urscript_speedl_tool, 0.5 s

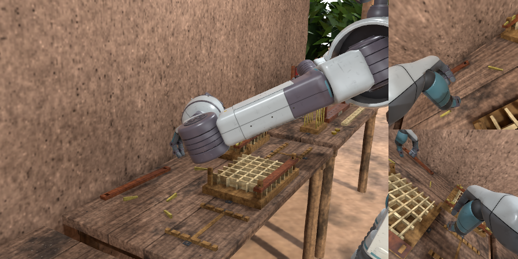R 381 523 1849, -1 100 0, -91 -1 41, 10, tips 21 37 153, 23 80 155, 8 55 93. L -24 608 1614, 1 100 -1, 82 -1 -58, 48, tips 22 -24 153, 30 -92 154, 6 -93 154. Base. Camera 754, 0 30 95, 100 0 0

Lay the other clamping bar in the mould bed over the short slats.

speedl(in_tool([-0.066, -0.054, 0.008, -0.01, 0.00, 0.59]), a=5) # right
rq_move(234) # right
set_thumb([0.000, 0.000, 0.000]) # right
set_index([0.000, 0.000, 0.000]) # right
set_middle([0.000, 0.000, 0.000]) # right
speedl(in_tool([-0.122, -0.237, 0.078, 0.01, -0.01, 0.04]), a=5) # left
rq_move(151) # left
set_thumb([0.000, 0.000, 0.000]) # left
set_index([0.000, 0.000, 0.000]) # left
set_middle([0.000, 0.000, 0.000]) # left
set_base([0.000, 0.000, 0.000])
